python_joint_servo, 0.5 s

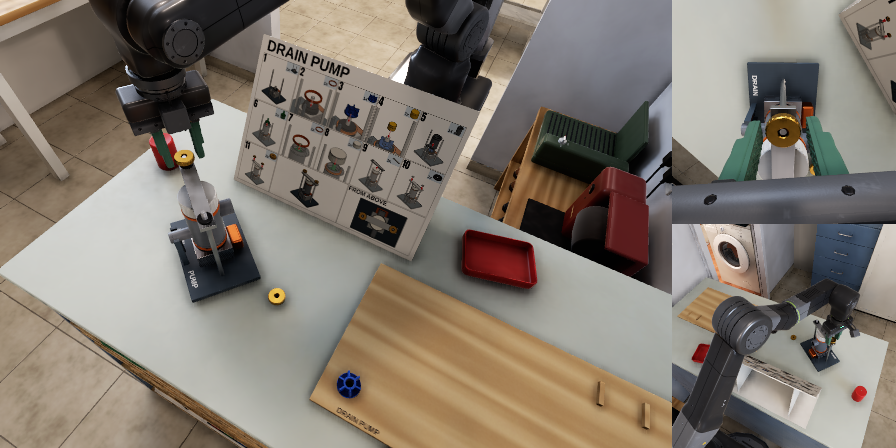R joints 16 51 51 0 78 -76, 663 -241 202, 0 1 -100, -86 51 0, 38. Torso joints 539. Base. Camera 962 153 646, -55 -22 -80, -48 88 9
arm.servo_j([0.282, 0.888, 0.888, 0.007, 1.368, -1.321])
arm.gripper.move(0.038)
torso.move(0.539)
base.move(0.000, 0.000, 0.000)

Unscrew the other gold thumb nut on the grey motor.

arm.servo_j([0.280, 0.888, 0.887, 0.002, 1.367, -0.129])
